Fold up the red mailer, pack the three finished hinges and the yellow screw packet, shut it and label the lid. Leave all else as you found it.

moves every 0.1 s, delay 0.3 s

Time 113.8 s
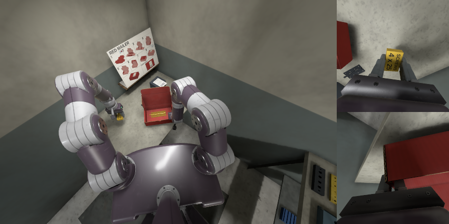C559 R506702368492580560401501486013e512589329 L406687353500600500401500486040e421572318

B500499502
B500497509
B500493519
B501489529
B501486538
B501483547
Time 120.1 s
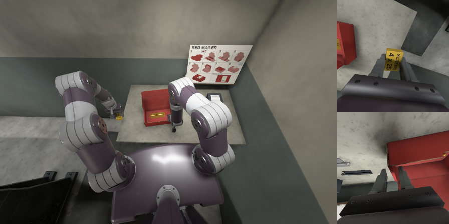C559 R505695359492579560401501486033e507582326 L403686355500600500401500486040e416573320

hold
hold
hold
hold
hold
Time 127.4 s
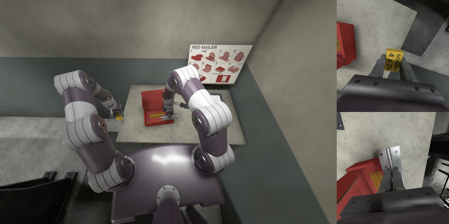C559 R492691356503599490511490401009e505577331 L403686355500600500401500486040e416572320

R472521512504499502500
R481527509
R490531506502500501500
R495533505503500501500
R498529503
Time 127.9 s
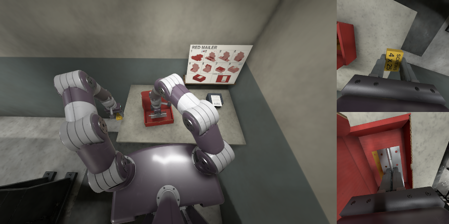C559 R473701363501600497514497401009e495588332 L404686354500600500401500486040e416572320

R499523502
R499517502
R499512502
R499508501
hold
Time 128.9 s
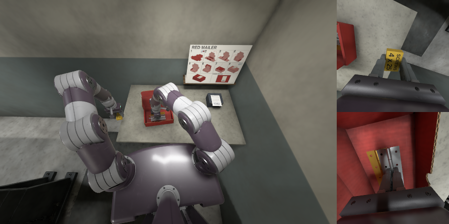C559 R473713365500600501514501401009e493600334 L403686355500600500401500486040e416572321

hold
hold
R499501501
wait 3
R498502501500500500520
hold
hold
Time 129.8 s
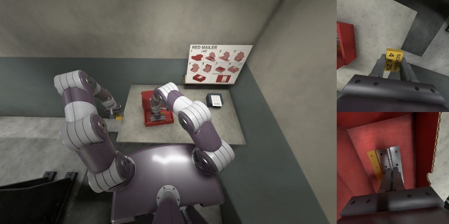C559 R473713365500600501514501401009e493599333 L404686354500600500401500486040e416572320

hold
R499502501
hold
R499501501
R500497500499500500500
R500491499
R499479498498499499500
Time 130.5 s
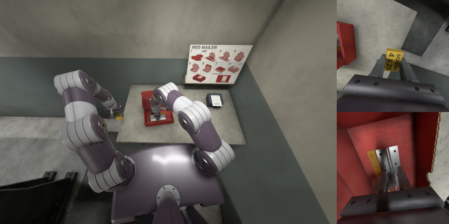C559 R473712365500600501514501401029e493599333 L404686354500600500401500486040e416572320

R499468498497499499500
R503464497
R509466495497501499500
R522477491496502498500
R535488488495504498500
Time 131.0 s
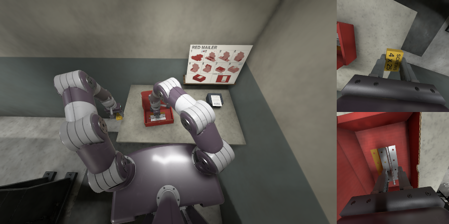C559 R474699363500600499515499401029e495587331 L404686354500600500401500486040e416572320

R545494486494505498500
R550497485494505497500
R551498486495504497500
R549498490495504497500
R546499501497505498500
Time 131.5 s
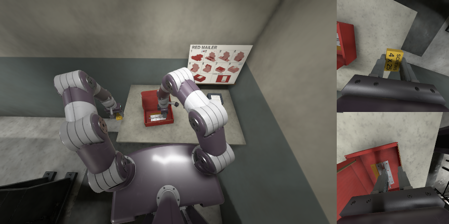C559 R494691356502599490508490401029e506576331 L403686355500600500401500486040e416572320

R543500514500505499500
R540501528502505499500
R537501538504505499500
R536501543505505500500
R535502544505505500500
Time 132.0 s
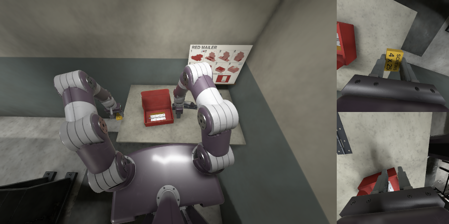C559 R518690359502599487499487401029e522574335 L403686355500600500401500486040e416572321

R535502545505505500500
R535501544505504500500
R535501544505504500500
R533501542505505500500
R521501527504503499500
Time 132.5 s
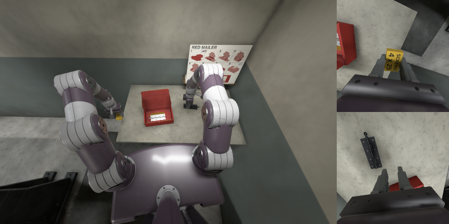C559 R537690382500600495490495401029e535581342 L403686354500600500401500486040e416572320

hold
hold
hold
R497523503500499500503
R495543504500498500500
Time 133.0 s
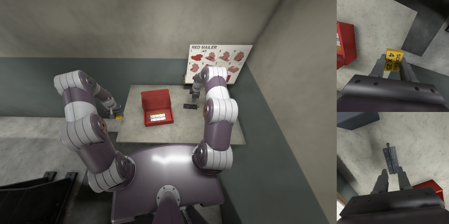C559 R546690393500600500486500401029e540585345 L403686354500600500401500486040e416572320

R494547504500498500500
R495540503501498500500
R497532501
R499526501
R499519501
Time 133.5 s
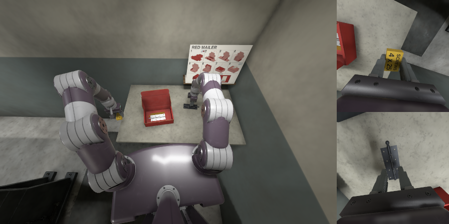C559 R544707394500600499489499401032e540600348 L403686354500600500401500486040e416572320

R499513501
R499507502
hold
R499502501
hold
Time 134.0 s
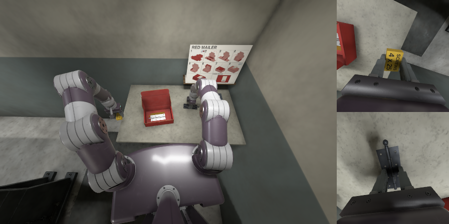C559 R544716394500600500490500401032e540607349 L403686354500600500401500486040e416572320

R499502501500500500468
hold
R499503501
hold
hold
hold
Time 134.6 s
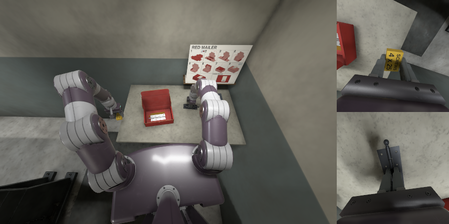C559 R544716394500600500490500401009e540607349 L403686355500600500401500486040e416572320

hold
R499498501
R499491501
R499479501
R499471500
R499465501
R499465501
R499478501
R499493501
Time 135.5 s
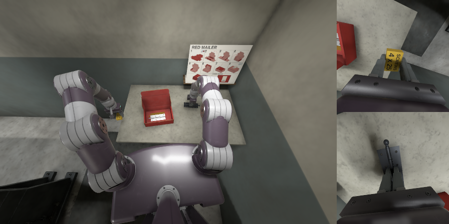C559 R544706394500600501489501401009e540596347 L403686354500600500401500486040e416572320

hold
hold
R494487495499498499500
R489476489498497499500
R484482482497497499500
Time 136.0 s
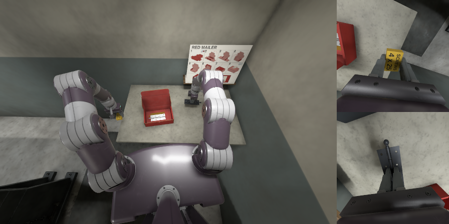C559 R544698394500600500490500401009e540592346 L403686354500600500401500486040e416572320

R481494478497497500500
R480499476497498500500
R478499474497498499500
R472500466495497499500
R466501459495496499500
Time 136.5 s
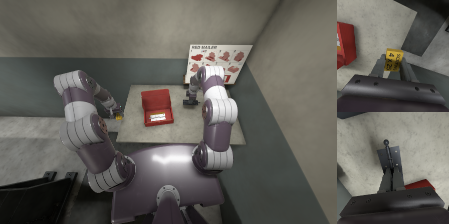C559 R538691385501600497494497400009e535581342 L403686354500600500401500486040e416572320

R464501455495496499500
R463501455494496500500
R461501460494496500500
R459502468495496500500
R454503481498496501500
